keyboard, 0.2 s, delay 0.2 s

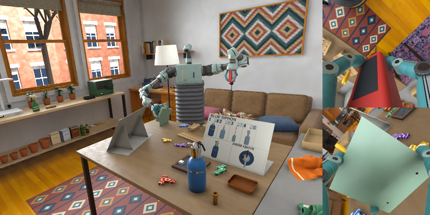R -11 530 1763, 65 30 -70, -45 89 -2, 131, tips 0 -64 150, 70 36 146, -68 35 147. L 613 286 1870, 0 100 0, 88 1 47, 40, tips 0 26 145, 26 -15 145, -24 -14 145. Base. Camera 705, -2 26 97, 100 7 0

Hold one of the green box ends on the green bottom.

R> a4 f31 s3 e1 l7 x15 middle 1 0 -1 L> x14
